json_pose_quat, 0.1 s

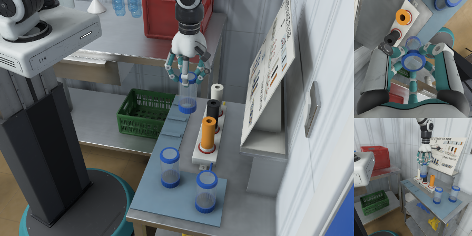R 536 165 274, 0 0 -100, -100 -1 0, 52, tips 0 -33 147, 33 -11 146, 21 28 146, -20 28 146, -32 -11 146. Base. Camera 920 -559 807, -39 66 -65, 86 50 -1
{"arm": {"position": [0.536, 0.165, 0.274], "rotation": [0.000, 0.712, -0.703, 0.002], "gripper": 0.052, "thumb": [0.000, -0.033, 0.147], "index": [0.033, -0.011, 0.146], "middle": [0.021, 0.028, 0.146], "ring": [-0.020, 0.028, 0.146], "little": [-0.032, -0.011, 0.146]}, "base": [0.000, 0.000, 0.000]}

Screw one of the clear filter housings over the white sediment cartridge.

{"arm": {"position": [0.547, 0.213, 0.290], "rotation": [-0.003, 0.742, -0.671, -0.001], "gripper": 0.038, "thumb": [0.000, -0.023, 0.143], "index": [0.019, -0.006, 0.141], "middle": [0.011, 0.015, 0.141], "ring": [-0.011, 0.015, 0.140], "little": [-0.017, -0.006, 0.140]}}
